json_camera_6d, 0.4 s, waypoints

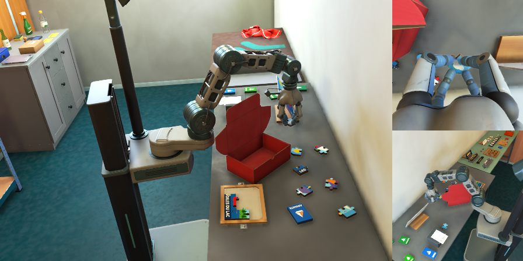R 425 -51 1781, 11 85 52, 80 -39 45, 35, tips 0 -26 158, 23 0 157, 0 28 157, -21 0 157. Base. Camera 1022, -11 -85 -52
{"arm": {"position": [0.425, -0.051, 1.781], "rotation": [-0.585, -0.364, 0.725, 0.803, -0.385, 0.455], "gripper": 0.035, "thumb": [0.000, -0.026, 0.158], "index": [0.023, 0.000, 0.157], "middle": [0.000, 0.028, 0.157], "ring": [-0.021, 0.000, 0.157]}, "base": [0.000, 0.000, 0.000]}

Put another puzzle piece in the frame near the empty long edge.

{"arm": {"position": [0.406, -0.037, 1.671], "rotation": [-0.700, -0.303, 0.647, 0.705, -0.434, 0.561], "gripper": 0.020, "thumb": [0.000, -0.021, 0.156], "index": [0.016, 0.000, 0.154], "middle": [0.000, 0.020, 0.154], "ring": [-0.014, 0.000, 0.154]}, "base": [0.000, 0.000, 0.000]}
